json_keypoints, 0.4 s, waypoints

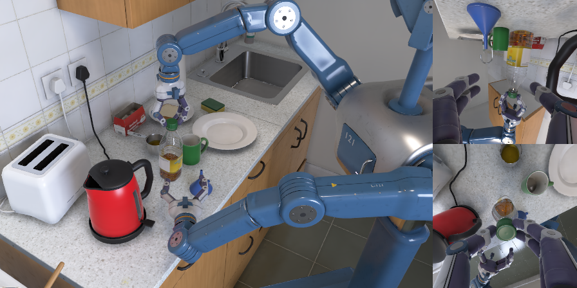R 621 -326 268, 1 0 -100, -96 -29 0, 26, tips 0 -21 145, 12 20 146, -12 24 147. L 607 -173 142, -18 -98 1, 98 -18 0, 86, tips 0 52 146, 12 -51 147, -12 -50 147. Camera 765 667 942, -23 -76 -61, -97 26 4
{"right": {"points": [619.9, -325.3, 388.0, 642.9, -319.0, 268.1, 598.5, -332.6, 267.9], "thumb": [0.0, -21.4, 145.1], "index": [11.5, 20.1, 146.2], "middle": [-11.5, 24.1, 147.0]}, "left": {"points": [628.8, -55.4, 141.2, 659.0, -183.0, 142.1, 555.2, -163.9, 141.9], "thumb": [0.0, 52.0, 145.6], "index": [11.5, -50.8, 146.7], "middle": [-11.5, -50.5, 146.7]}}

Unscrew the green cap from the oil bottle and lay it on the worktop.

{"right": {"points": [602.5, -232.5, 388.3, 618.7, -227.8, 268.4, 588.3, -237.4, 268.2], "thumb": [0.0, 1.6, 135.1], "index": [11.5, 3.2, 140.2], "middle": [-11.5, 2.1, 139.0]}, "left": {"points": [630.0, -54.4, 142.6, 660.4, -182.0, 143.3, 556.2, -162.9, 142.3], "thumb": [0.0, 52.7, 145.6], "index": [11.5, -51.4, 146.7], "middle": [-11.5, -50.8, 146.7]}}
